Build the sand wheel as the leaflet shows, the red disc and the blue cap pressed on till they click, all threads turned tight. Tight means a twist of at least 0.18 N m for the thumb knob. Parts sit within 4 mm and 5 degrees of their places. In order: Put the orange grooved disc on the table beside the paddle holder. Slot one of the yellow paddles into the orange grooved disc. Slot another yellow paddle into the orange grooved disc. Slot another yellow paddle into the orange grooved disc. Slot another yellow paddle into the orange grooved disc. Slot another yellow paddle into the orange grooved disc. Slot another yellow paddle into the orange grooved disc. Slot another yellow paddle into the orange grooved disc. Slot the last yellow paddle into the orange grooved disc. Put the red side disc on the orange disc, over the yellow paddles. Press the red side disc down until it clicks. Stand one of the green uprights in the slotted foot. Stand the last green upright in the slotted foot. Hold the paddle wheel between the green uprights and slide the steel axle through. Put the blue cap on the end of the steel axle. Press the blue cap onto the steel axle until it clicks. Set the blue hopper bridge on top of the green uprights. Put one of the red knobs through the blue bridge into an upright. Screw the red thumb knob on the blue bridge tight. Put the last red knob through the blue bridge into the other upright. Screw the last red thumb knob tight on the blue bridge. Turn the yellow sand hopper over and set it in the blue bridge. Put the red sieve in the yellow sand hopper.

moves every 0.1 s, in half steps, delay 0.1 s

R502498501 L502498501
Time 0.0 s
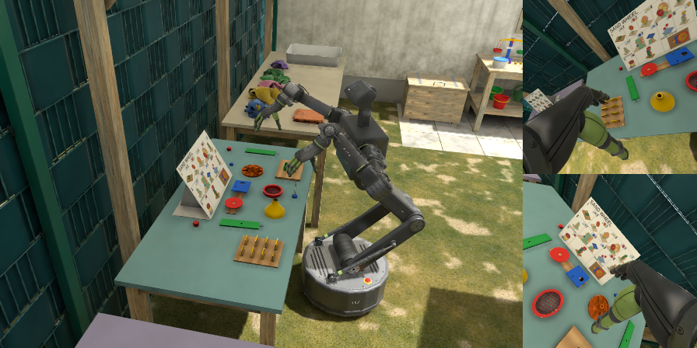C531 R518731755500600500401500488096t515488623i521606624m504606625r487607622l472604602e554711829 L554734658499600500599501513096t515512623i521394624m504394625r487393622l472396602e627729622

hold
Ri501500500r500489501l500498501
R501498504i502500500m501500500r500458494l502476507 L501496504
Rm502500500r502437467l506446496
Rm502500500r503449447l507439468
Ri501500500r502476456l505461455
Rr501496479l501489465
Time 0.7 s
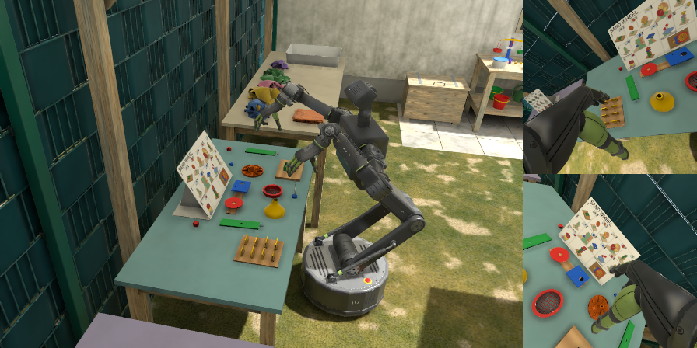C531 R518731755500600500401500488096t515488623i523606624m506606625r489543591l477550598e554711829 L554734658499600500599501513096t515512623i521394624m504394625r487393622l472396602e627729622

Rl500501483
Rt500501500i500499500m500499500r500501495
R500508506500502500500t500512501i500485501m500488500l501500497
R494524516500504500500i500485501
R485550529500508500500t500514501i500487500m500488500
